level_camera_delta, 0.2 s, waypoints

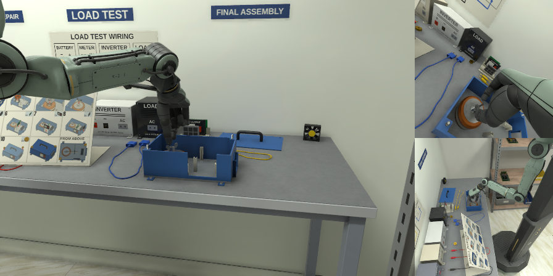R -110 277 891, 1 100 0, 17 0 98, 14, tips 19 33 149, 20 80 150, 8 52 90, -13 48 79. Base. Camera 381, 0 30 95, 100 0 0

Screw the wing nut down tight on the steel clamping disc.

R502506502501486501501t500500500i500500500m500500500r500500500
